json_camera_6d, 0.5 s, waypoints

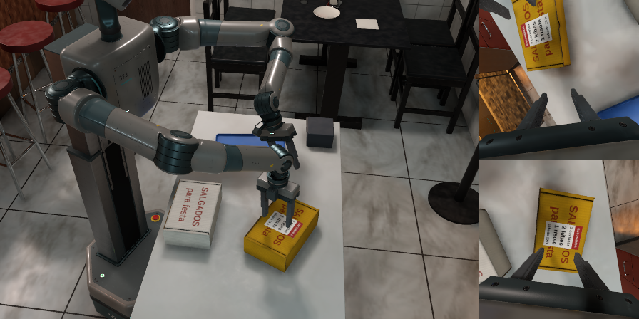R 124 193 1604, 3 75 66, 84 33 -42, 77. L 179 20 1773, 34 82 45, -77 -3 64, 60. Base. Camera 1371, 0 -74 -67
{"right": {"position": [0.124, 0.193, 1.604], "rotation": [0.538, -0.567, 0.624, 0.842, 0.331, -0.425], "gripper": 0.077}, "left": {"position": [0.179, 0.020, 1.773], "rotation": [-0.542, 0.567, -0.620, -0.768, -0.035, 0.639], "gripper": 0.060}, "base": [0.000, 0.000, 0.000]}

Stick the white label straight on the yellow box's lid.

{"right": {"position": [0.033, 0.245, 1.514], "rotation": [0.538, -0.567, 0.623, 0.843, 0.336, -0.421], "gripper": 0.077}, "left": {"position": [0.178, 0.021, 1.772], "rotation": [-0.542, 0.568, -0.619, -0.768, -0.035, 0.640], "gripper": 0.060}, "base": [0.000, 0.000, 0.000]}
